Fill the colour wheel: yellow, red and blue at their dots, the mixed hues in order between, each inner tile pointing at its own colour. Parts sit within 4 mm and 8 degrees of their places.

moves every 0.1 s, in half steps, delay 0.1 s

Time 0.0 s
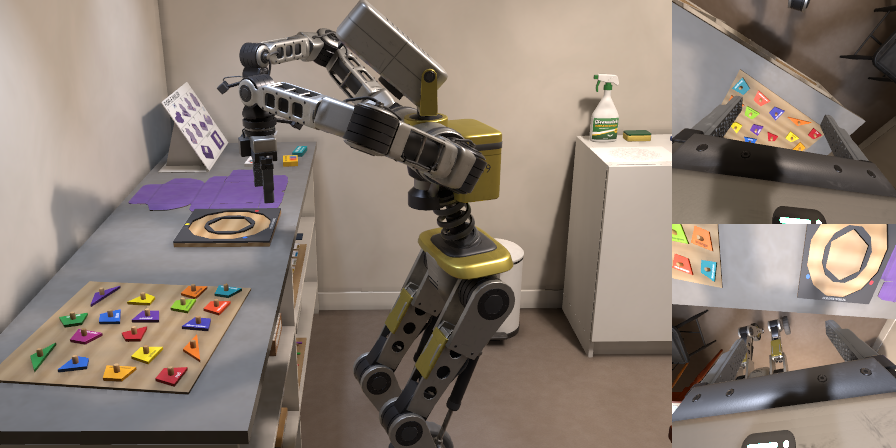C520 R444614732500600500474500596110e487563790 L454619640500600500527500404110e510575594

hold
R500494500 L500494500
R500480500e500482500 L500480500e500482500
R500466500e500464500 L500466500e500464500
R500464500e500460500 L500464500e500460498
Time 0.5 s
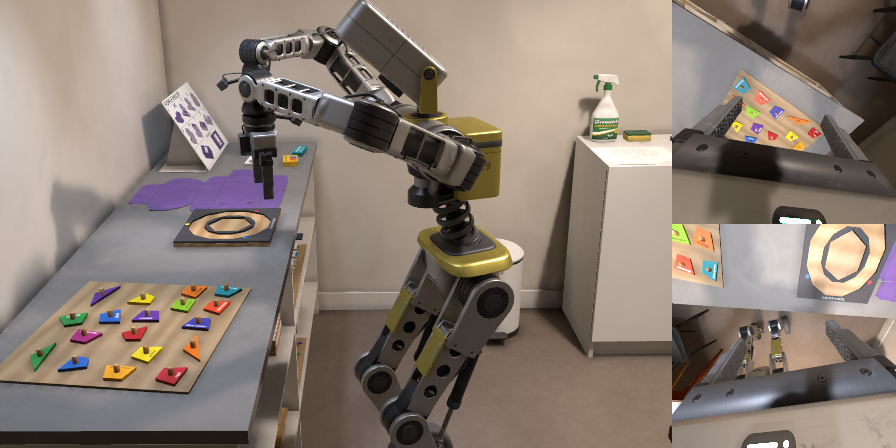C520 R444611732500600500474500596110e487562790 L454616640500600500527500404110e510574594

R500474500e500470500 L500474500e500470498
R500488500e500484500 L500488500
Re500498500
hold
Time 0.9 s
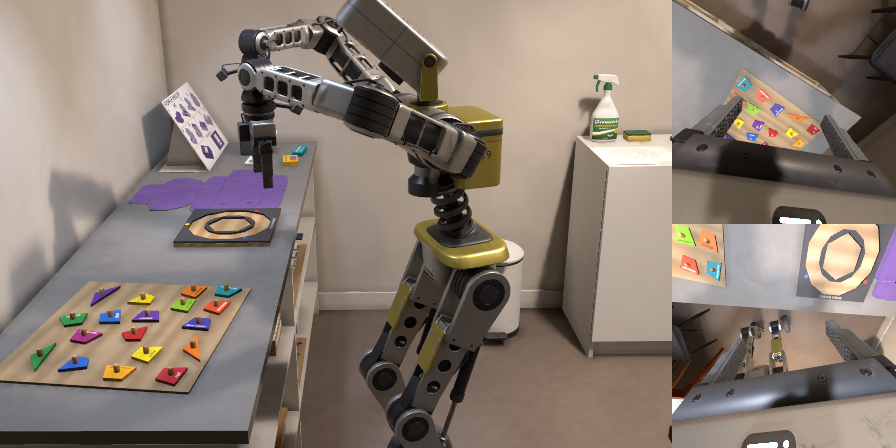C520 R444607732500600500474500596110e487555790 L454612640500600500526500404110e510567594

R500498500
L500498500
hold
B501500495
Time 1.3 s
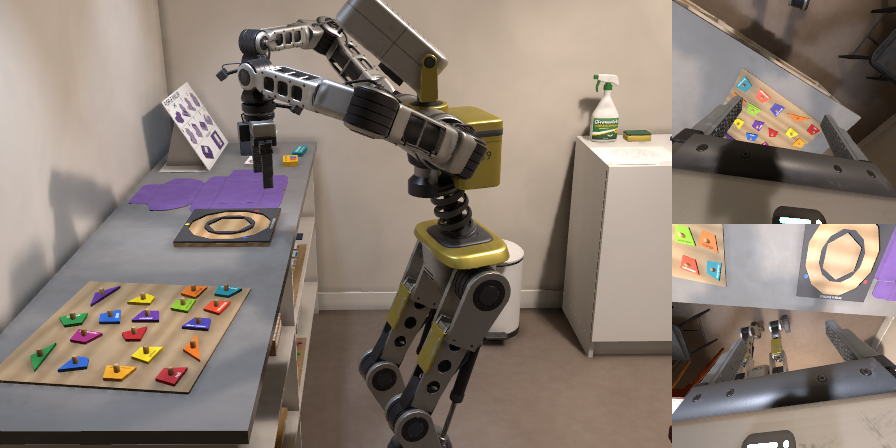C520 R444606732500600500474500596110e487555790 L454611640500600500526500404110e510567594

B503500485
B506500474
L498500502 B508500464
R500500502 L498500502 B510499454
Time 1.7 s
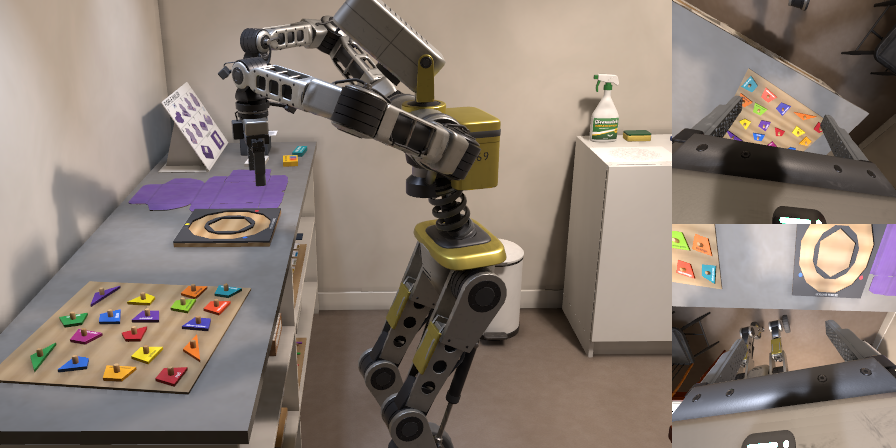C520 R445606738500600500479500598110e490555792 L450611645500600500521500402110e504567596

B512499445
B513499437
L500500502 B514499432
B516499428
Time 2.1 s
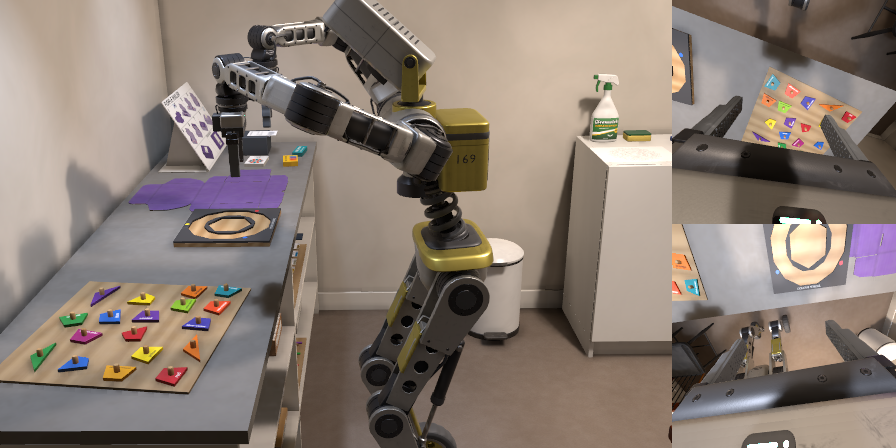C520 R448606756500600500497500600110e502555801 L436611664500600500503500400110e483567605

R500500502 B516499424
B516499423
B516499424
R502500500 L500500500 B516499426
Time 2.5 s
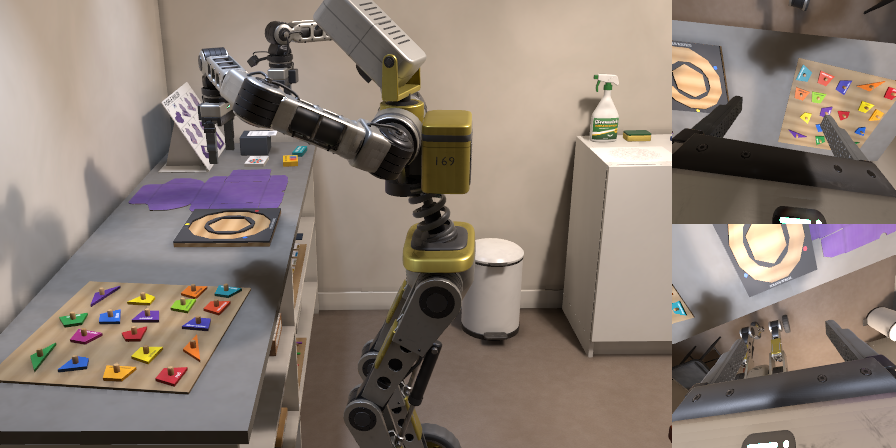C520 R458606779500600500520500598110e520555810 L425611692500600500480500402110e457567624

B515499430
B514499435
B512499442
B511500450
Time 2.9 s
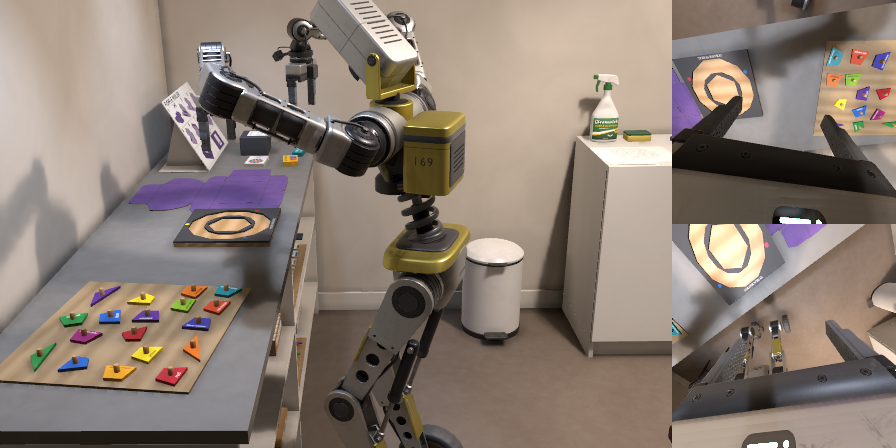C520 R471606796500600500541500591110e539556814 L420611719500600500460500409110e436567646

R498500498 B509500459
B507500469
L500500498 B504500481
B501500491
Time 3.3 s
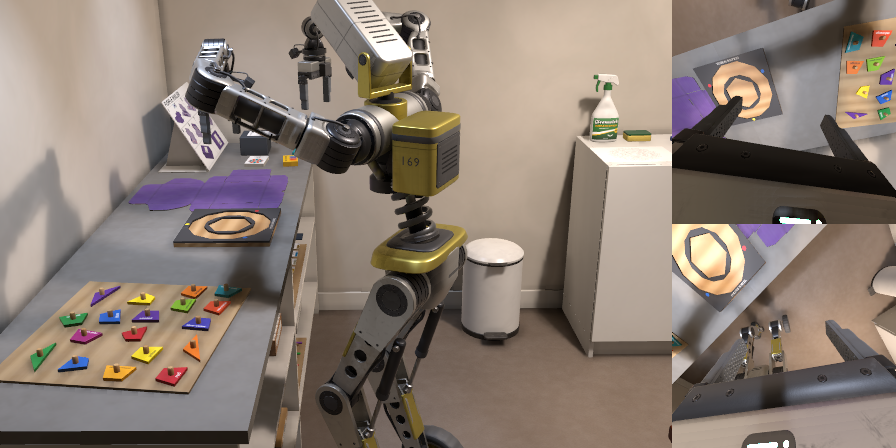C520 R479606805500600500551500586110e550555814 L420612734500600500449500414110e426567662

R498498498 L498498496 B500500492
B500500481
L500500502 B500500465
R504502502 B500500451
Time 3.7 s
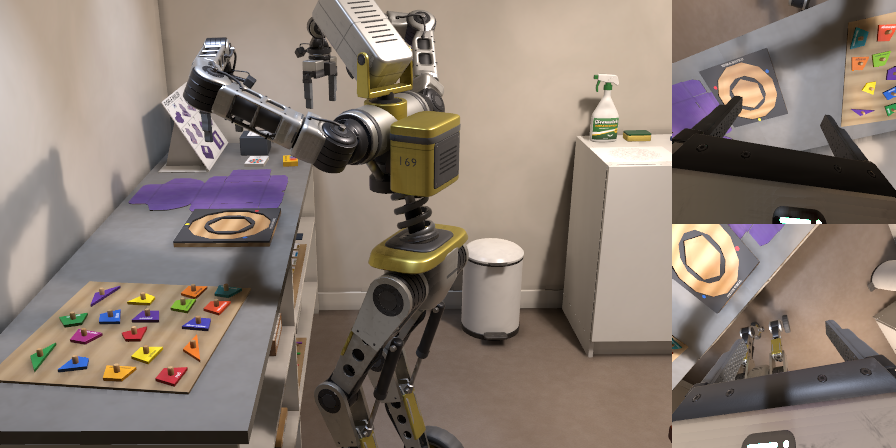C520 R484606807500600500555500583110e554555814 L421611738500600500445500416110e424567666

L504500502 B500500441
B500500434
B500500431
B500500433
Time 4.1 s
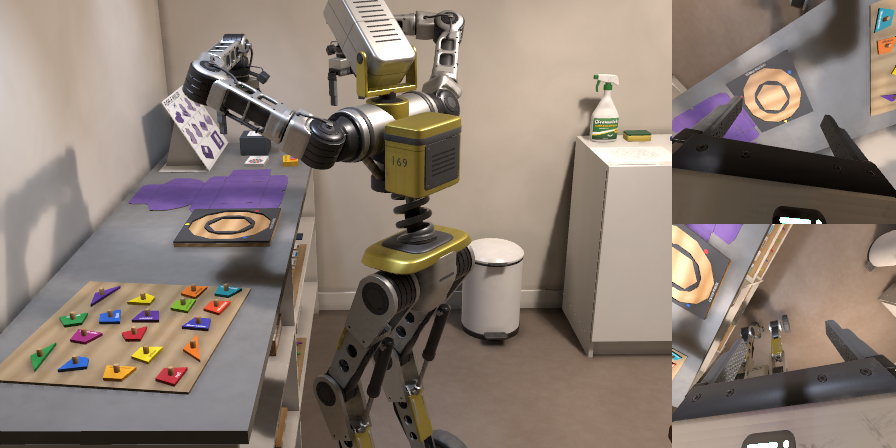C520 R505606814500600500570500572110e574555808 L431611759500600500430500428110e420567685

B500500439
B500500449
B500500461
L498500500 B500500476
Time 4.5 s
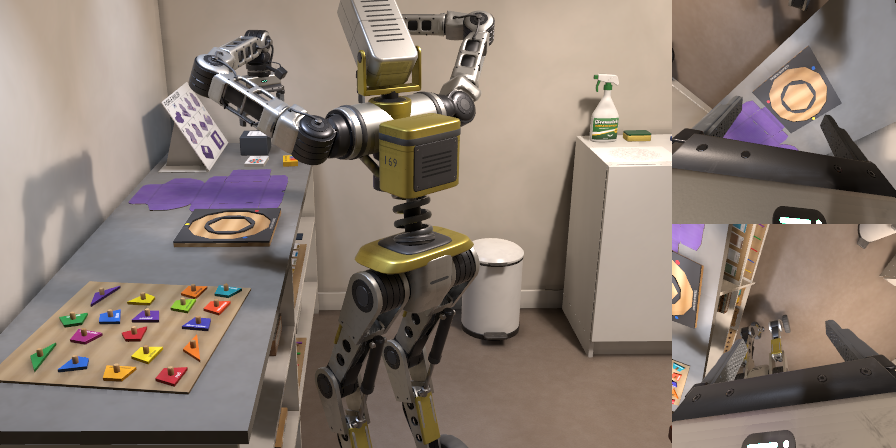C520 R526606817500600500581500558110e593555798 L443611776500600500419500442110e419567707

hold
R496500500 L496500498
hold
hold
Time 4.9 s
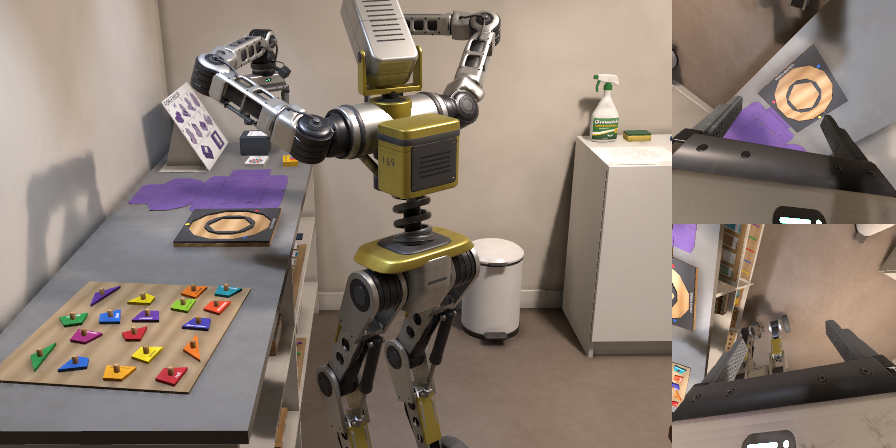C520 R528606817500600500583500556110e597555795 L444611778500600500417500444110e419567711

L502500500
hold
hold
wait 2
L496502500500498498500
